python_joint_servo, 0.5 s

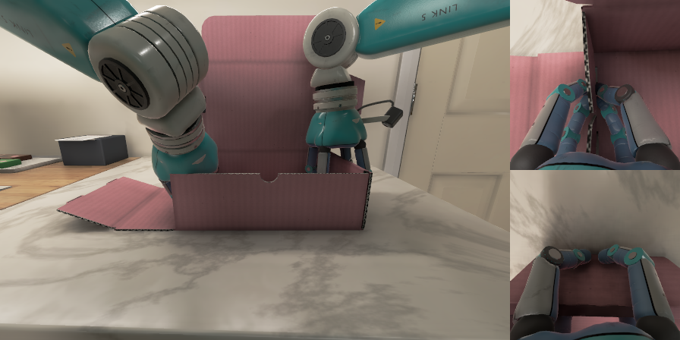R joints 96 31 -84 78 -85 87 103, 511 -87 21, 2 -11 -99, -80 60 -8, 18, tips 0 -15 121, 14 0 120, 0 16 120, -15 0 121. L joints 103 44 -102 120 -127 77 66, 495 138 20, 63 12 -76, 61 -69 40, 0, tips 0 6 123, 8 0 124, 0 -7 123, -8 0 123. Torso joints 374. Base. Head 6 15. Camera 170 9 144, 96 10 -26, 10 -99 0
right.servo_j([1.675, 0.544, -1.468, 1.368, -1.481, 1.518, 1.798])
right.gripper.move(0.018)
right.move_thumb(0.000, -0.015, 0.121)
right.move_index(0.014, 0.000, 0.120)
right.move_middle(0.000, 0.016, 0.120)
right.move_ring(-0.015, 0.000, 0.121)
left.servo_j([1.789, 0.771, -1.781, 2.090, -2.221, 1.340, 1.151])
left.gripper.move(0.000)
left.move_thumb(0.000, 0.006, 0.123)
left.move_index(0.008, 0.000, 0.124)
left.move_middle(0.000, -0.007, 0.123)
left.move_ring(-0.008, 0.000, 0.123)
torso.move(0.374)
base.move(0.000, 0.000, 0.000)
head.move(0.103, 0.261)

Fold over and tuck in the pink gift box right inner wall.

right.servo_j([1.660, 0.575, -1.442, 1.388, -1.465, 1.489, 1.785])
right.gripper.move(0.021)
right.move_thumb(0.000, -0.017, 0.120)
right.move_index(0.015, 0.000, 0.119)
right.move_middle(0.000, 0.017, 0.119)
right.move_ring(-0.017, 0.000, 0.120)
left.servo_j([1.783, 0.766, -1.789, 2.092, -2.241, 1.343, 1.160])
left.move_thumb(0.000, -0.009, 0.114)
left.move_index(-0.012, 0.003, 0.111)
left.move_middle(-0.001, 0.013, 0.110)
left.move_ring(0.010, 0.003, 0.112)
